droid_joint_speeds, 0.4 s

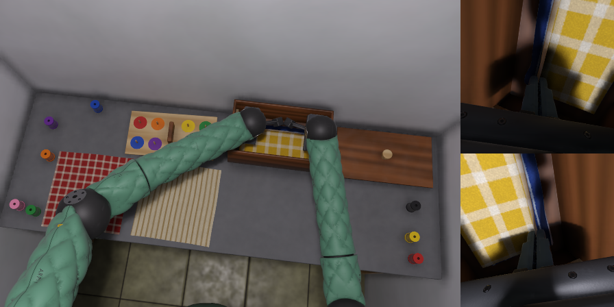R joints 16 17 -7 82 14 -79 -77, 819 -375 34, 29 -4 -96, 95 -14 29, 2. L joints 52 2 -81 59 39 -65 -35, 847 -182 34, 29 -4 -96, -94 14 -30, 2. Torso joints 938. Camera 363 -103 1288, 30 -1 -95, -2 -100 1

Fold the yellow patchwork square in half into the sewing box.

[0.00, 0.00, 0.00, 0.00, -0.01, 0.02, 0.00, 1.00, 0.00, 0.00, 0.00, -0.01, 0.00, 0.00, -0.01, 1.00, -0.001]
